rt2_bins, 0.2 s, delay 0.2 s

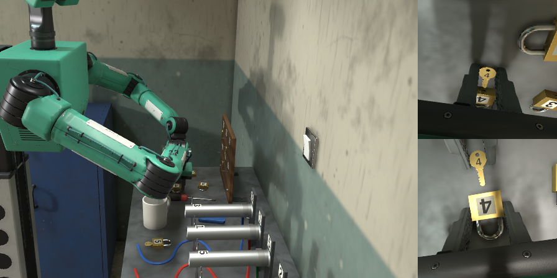R 463 144 838, -2 46 -89, 100 4 0, 39. L 459 218 836, 1 -37 -93, 100 4 -1, 21. Base. Camera 523 -1419 1622, 3 94 -35, 100 -2 4

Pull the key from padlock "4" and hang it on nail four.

0 128 128 128 128 128 128 129 128 130 135 128 127 128 255 128 128 128
